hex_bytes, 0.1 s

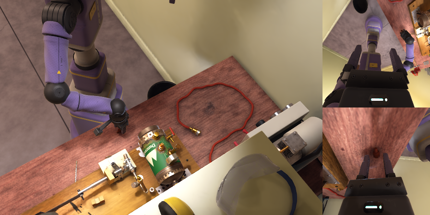R -103 1251 584, 0 100 1, -74 0 68, 32. L 86 761 849, 0 100 0, -22 0 -97, 68. Camera 1281, 5 88 48, 100 -5 0

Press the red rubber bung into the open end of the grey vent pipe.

8068078358008008008788037FD800800800800000
